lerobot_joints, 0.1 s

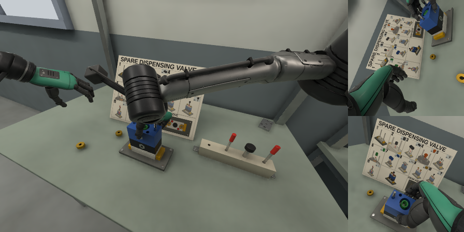R joints 134 32 -103 124 71 -88 132, 493 -29 120, 19 25 -95, 82 -57 1, 49, tips 15 12 125, 21 76 125, 4 76 125, -12 75 122, -28 75 110. L joints 79 37 -31 79 79 -83 -59, 671 208 136, 39 1 -92, -21 97 -8, 70, tips 15 -5 125, 21 -89 126, 4 -89 125, -12 -90 122, -28 -91 109. Torso joints 144. Base. Head -16 22. Camera 206 -25 376, 77 -25 -59, -26 -96 7
{"right_j1.pos": 133.6, "right_j2.pos": 32.1, "right_j3.pos": -103.1, "right_j4.pos": 124.0, "right_j5.pos": 71.0, "right_j6.pos": -88.3, "right_j7.pos": 132.5, "right_grip.pos": 51, "right_thumb_x.pos": 15.4, "right_thumb_y.pos": 12.0, "right_thumb_z.pos": 124.5, "right_index_x.pos": 20.7, "right_index_y.pos": 76.1, "right_index_z.pos": 125.4, "right_middle_x.pos": 3.6, "right_middle_y.pos": 75.8, "right_middle_z.pos": 125.3, "right_ring_x.pos": -12.4, "right_ring_y.pos": 75.2, "right_ring_z.pos": 121.6, "right_little_x.pos": -27.6, "right_little_y.pos": 75.2, "right_little_z.pos": 109.5, "left_j1.pos": 78.7, "left_j2.pos": 36.9, "left_j3.pos": -30.6, "left_j4.pos": 78.7, "left_j5.pos": 79.1, "left_j6.pos": -82.6, "left_j7.pos": -58.9, "left_grip.pos": 72, "left_thumb_x.pos": 15.2, "left_thumb_y.pos": -4.6, "left_thumb_z.pos": 124.7, "left_index_x.pos": 21.0, "left_index_y.pos": -89.1, "left_index_z.pos": 125.6, "left_middle_x.pos": 4.1, "left_middle_y.pos": -89.1, "left_middle_z.pos": 125.3, "left_ring_x.pos": -12.4, "left_ring_y.pos": -90.0, "left_ring_z.pos": 121.6, "left_little_x.pos": -27.6, "left_little_y.pos": -91.1, "left_little_z.pos": 108.6, "t1.pos": 144.4, "forward.pos": 0.0, "left.pos": 0.0, "turn_left.pos": 0.0, "pan.pos": -15.8, "tilt.pos": 21.6}

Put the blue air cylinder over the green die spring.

{"right_j1.pos": 135.1, "right_j2.pos": 32.4, "right_j3.pos": -100.7, "right_j4.pos": 122.8, "right_j5.pos": 73.8, "right_j6.pos": -89.8, "right_j7.pos": 130.3, "right_grip.pos": 58, "right_thumb_x.pos": 15.4, "right_thumb_y.pos": 8.0, "right_thumb_z.pos": 123.5, "right_index_x.pos": 20.7, "right_index_y.pos": 81.1, "right_index_z.pos": 125.4, "right_middle_x.pos": 3.6, "right_middle_y.pos": 80.8, "right_middle_z.pos": 125.3, "right_ring_x.pos": -12.4, "right_ring_y.pos": 81.2, "right_ring_z.pos": 121.6, "right_little_x.pos": -27.6, "right_little_y.pos": 82.2, "right_little_z.pos": 109.5, "left_j1.pos": 78.7, "left_j2.pos": 36.9, "left_j3.pos": -30.6, "left_j4.pos": 78.8, "left_j5.pos": 79.1, "left_j6.pos": -82.6, "left_j7.pos": -58.8, "left_grip.pos": 73, "left_thumb_x.pos": 15.3, "left_thumb_y.pos": -4.4, "left_thumb_z.pos": 124.7, "left_index_x.pos": 20.9, "left_index_y.pos": -89.3, "left_index_z.pos": 125.6, "left_middle_x.pos": 4.1, "left_middle_y.pos": -89.3, "left_middle_z.pos": 125.3, "left_ring_x.pos": -12.5, "left_ring_y.pos": -90.1, "left_ring_z.pos": 121.6, "left_little_x.pos": -27.7, "left_little_y.pos": -91.8, "left_little_z.pos": 108.6, "t1.pos": 144.4, "forward.pos": 0.0, "left.pos": -0.1, "turn_left.pos": 0.0, "pan.pos": -15.7, "tilt.pos": 21.7}
